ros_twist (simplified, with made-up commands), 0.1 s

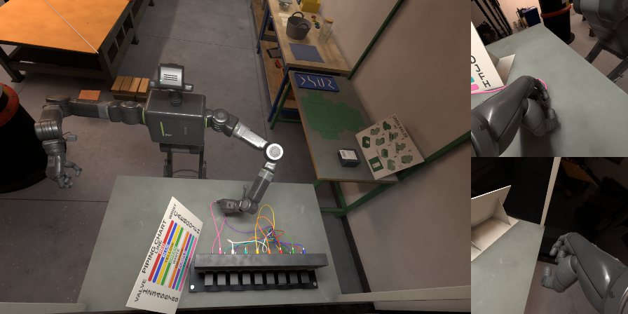R 374 -371 1163, 7 36 -93, 98 -17 1, 15, tips 17 26 106, 17 68 108, 7 43 74, -10 40 66, -22 39 60. L 324 295 853, -35 2 -93, 3 100 1, 12, tips 17 -27 106, 18 -66 108, 6 -43 74, -10 -41 66, -21 -39 60. Base. Camera 819 154 2057, -56 14 -81, 3 99 15

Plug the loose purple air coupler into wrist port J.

right_twist: {linear: {x: 0.000, y: 0.000, z: 0.000}, angular: {x: 0.00, y: 0.00, z: 0.00}}
right_gripper: {position: 0.015}
right_thumb: {thumb_x: 0.000, thumb_y: 0.000, thumb_z: 0.000}
right_index: {index_x: 0.000, index_y: 0.000, index_z: 0.000}
right_middle: {middle_x: 0.000, middle_y: 0.000, middle_z: 0.000}
right_ring: {ring_x: 0.000, ring_y: 0.000, ring_z: 0.000}
right_little: {little_x: 0.000, little_y: 0.000, little_z: 0.000}
left_twist: {linear: {x: 0.003, y: -0.004, z: -0.001}, angular: {x: 0.00, y: 0.00, z: 0.00}}
left_gripper: {position: 0.012}
left_thumb: {thumb_x: 0.000, thumb_y: 0.000, thumb_z: 0.000}
left_index: {index_x: 0.000, index_y: 0.000, index_z: 0.000}
left_middle: {middle_x: 0.000, middle_y: 0.000, middle_z: 0.000}
left_ring: {ring_x: 0.000, ring_y: 0.000, ring_z: 0.000}
left_little: {little_x: 0.000, little_y: 0.000, little_z: 0.000}
cmd_vel: {linear: {x: 0.000, y: 0.000}, angular: {z: 0.00}}
